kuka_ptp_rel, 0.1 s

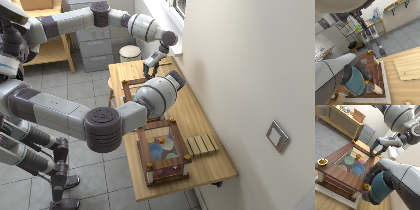R joints 118 43 -103 89 122 -54 -55, 756 -117 166, 1 -1 -100, 4 100 -1, 28, tips 22 33 153, 33 82 154, 9 82 154. L joints 115 27 -100 67 127 -99 -118, 750 119 166, 0 -1 -100, 93 37 -1, 11, tips 25 -42 152, 33 -71 153, 8 -75 154. Torso joints 461. Base. Camera 474 -1040 1067, 19 69 -70, 97 -25 1

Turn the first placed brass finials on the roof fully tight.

R: PTP_REL {A1 -0.03, A2 0.04, A3 0.02, A4 -0.02, A5 0.03, A6 -0.02, A7 -0.07}
L: PTP_REL {A1 -0.03, A2 -0.21, A3 0.05, A4 -0.19, A5 -0.04, A6 -0.27, A7 -0.37}
L: GRIP(0.0)
L: SET_thumb({thumb_x 4.0, thumb_y 11.1, thumb_z 4.1})
L: SET_index({index_x 1.0, index_y -2.0, index_z 1.0})
L: SET_middle({middle_x 0.0, middle_y -6.0, middle_z 3.0})
